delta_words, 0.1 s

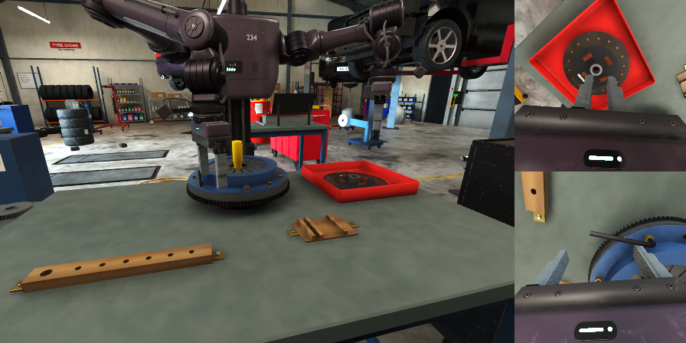R -102 171 524, 1 100 -1, -51 1 86, 96. L 352 91 739, 0 100 0, -45 0 -89, 20. Base. Camera 1135, 0 29 96, 100 1 0

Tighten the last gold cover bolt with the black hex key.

R left 35 away 6 ccw 3 tipright 1 close 1 L left 3 up 2 away 1 tipaway 0 B500500500
